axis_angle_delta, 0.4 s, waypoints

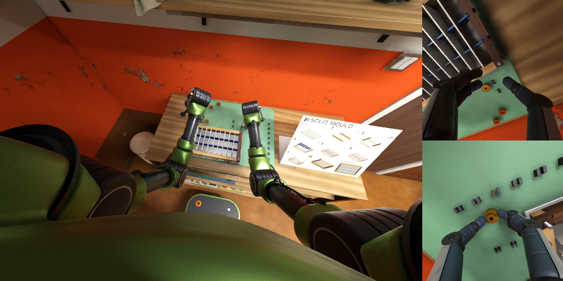R 637 -121 852, -1 0 -100, -94 34 1, 27, tips 0 -20 149, 12 16 149, -12 33 147. L 571 194 930, 0 0 -100, 59 81 0, 35, tips 0 26 145, 12 -26 147, -12 -25 147. Base. Camera 97 12 1614, 45 8 -89, 18 -98 0

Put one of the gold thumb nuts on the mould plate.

right position: 0.0 0.5 4.9; rotation: 0.79 0.40 -0.46 25.1; gripper: 1.3; thumb: 0.0 1.4 -0.4; index: -0.1 -1.9 -0.8; middle: 0.0 0.0 0.0
left position: 1.0 1.0 1.8; rotation: -0.80 0.12 -0.59 17.1; thumb: 0.0 0.0 0.0; index: 0.0 0.0 0.0; middle: 0.0 0.0 0.0
base: 0.0 0.0 0.0
